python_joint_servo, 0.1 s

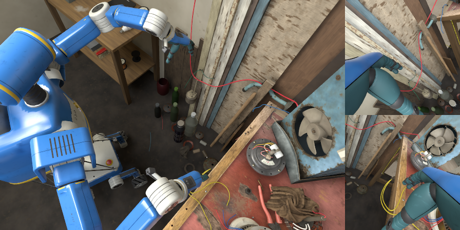R joints -15 77 50 116 85 -91 13, 407 -489 965, 0 0 -100, 100 0 0, 96, tips 15 -12 123, 21 106 124, 4 106 125. L joints 98 36 -55 82 66 -97 62, 627 -11 1052, 0 0 -100, -100 0 0, 96, tips 15 12 123, 21 -106 124, 4 -106 125. Torso joints 437. Base. Camera 271 -569 1740, 25 40 -88, 89 -46 4
right.servo_j([-0.263, 1.345, 0.875, 2.023, 1.482, -1.586, 0.221])
right.gripper.move(0.096)
right.move_thumb(0.015, -0.012, 0.123)
right.move_index(0.021, 0.106, 0.124)
right.move_middle(0.004, 0.106, 0.125)
left.servo_j([1.718, 0.627, -0.960, 1.433, 1.154, -1.692, 1.078])
left.gripper.move(0.096)
left.move_thumb(0.015, 0.012, 0.123)
left.move_index(0.021, -0.106, 0.124)
left.move_middle(0.004, -0.106, 0.125)
torso.move(0.437)
base.move(0.000, 0.000, 0.000)

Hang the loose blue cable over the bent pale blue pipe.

right.servo_j([-0.261, 1.352, 0.868, 2.023, 1.482, -1.584, 0.225])
left.servo_j([1.714, 0.629, -0.959, 1.432, 1.153, -1.688, 1.076])
base.move(0.000, 0.000, -0.040)
